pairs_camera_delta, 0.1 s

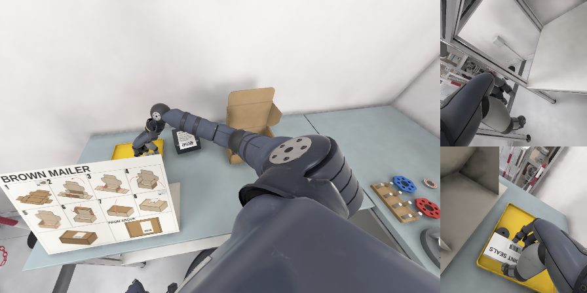R -308 51 663, 4 76 65, -99 13 -9, 29, tips 15 16 124, 14 75 125, 7 45 63, -10 42 56, -22 42 51. L -322 591 626, -24 63 74, 76 60 -26, 27, tips 15 -17 125, 15 -75 125, 6 -43 75, -10 -41 66, -22 -39 60. Base. Head -50 51. Camera 1466, 0 -63 -77

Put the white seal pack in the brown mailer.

R: position x=+36 y=-10 z=-14 rotation rx=-5.5 ry=+10.7 rz=+9.9 grip=-15 thumb thumb_x=+1 thumb_y=+22 thumb_z=-5 index index_x=+3 index_y=-22 index_z=-5 middle middle_x=+0 middle_y=+0 middle_z=+0 ring ring_x=+0 ring_y=+0 ring_z=+0 little little_x=+0 little_y=+0 little_z=+0 | L: position x=+1 y=+0 z=+0 grip=-1 thumb thumb_x=-1 thumb_y=+0 thumb_z=-1 index index_x=+0 index_y=+0 index_z=+0 middle middle_x=+0 middle_y=+0 middle_z=+0 ring ring_x=+0 ring_y=+0 ring_z=+0 little little_x=+0 little_y=+0 little_z=+0 | base forward=+0 left=+0 turn_left=+0.0
